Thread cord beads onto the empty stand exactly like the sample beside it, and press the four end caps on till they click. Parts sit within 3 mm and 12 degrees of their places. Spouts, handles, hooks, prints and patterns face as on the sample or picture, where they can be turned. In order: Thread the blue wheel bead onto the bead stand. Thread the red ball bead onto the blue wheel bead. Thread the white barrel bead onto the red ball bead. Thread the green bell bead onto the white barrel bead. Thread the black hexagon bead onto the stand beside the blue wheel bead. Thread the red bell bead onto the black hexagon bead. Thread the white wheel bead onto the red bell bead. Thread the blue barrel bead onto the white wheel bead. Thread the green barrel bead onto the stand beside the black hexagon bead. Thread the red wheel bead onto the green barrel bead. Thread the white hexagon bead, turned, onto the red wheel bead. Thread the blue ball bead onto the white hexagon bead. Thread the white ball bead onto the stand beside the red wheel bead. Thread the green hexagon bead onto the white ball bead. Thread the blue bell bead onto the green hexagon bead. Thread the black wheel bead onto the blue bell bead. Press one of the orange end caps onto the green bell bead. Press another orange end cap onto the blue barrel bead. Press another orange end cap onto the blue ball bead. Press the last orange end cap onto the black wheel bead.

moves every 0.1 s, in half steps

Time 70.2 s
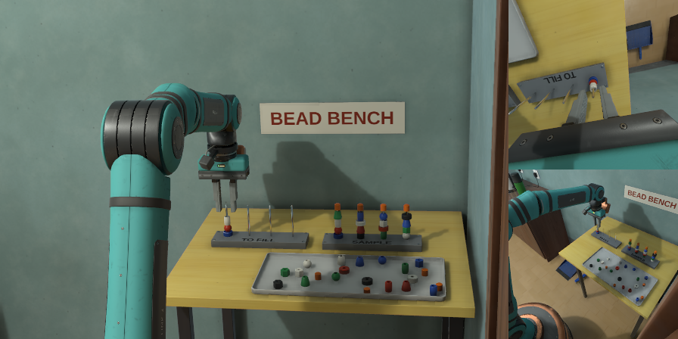C518 R475667704500600500402500518024

R518444466
R536468441
R552486416500500498504
R563494397
R566496391
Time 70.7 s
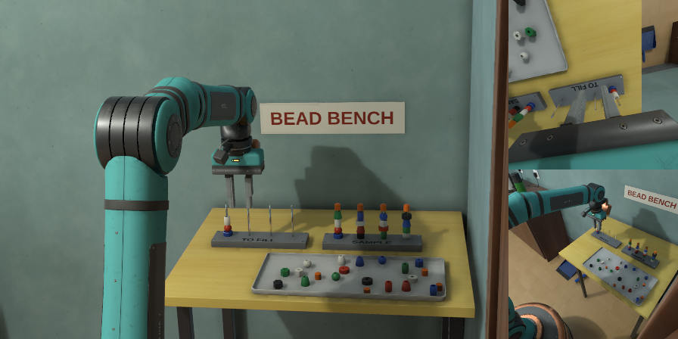C518 R484661690500600500402500518028

R569496388
R569498388500500500500
R569498388
R568502390
R568508390
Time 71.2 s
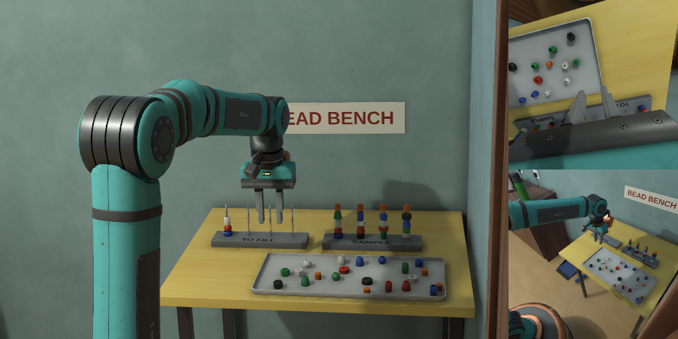C518 R500661664500600501402500518028

R565524395
R561544400
R555564411
R547574424
R533566445
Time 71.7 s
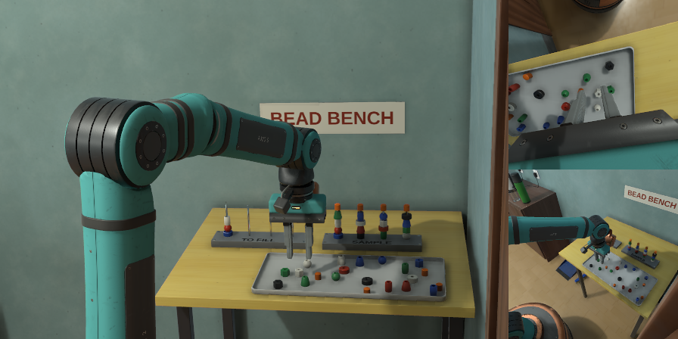C518 R515675641500600500402500518028

R517544469
R506522487
hold
R500500498
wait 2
R498504498
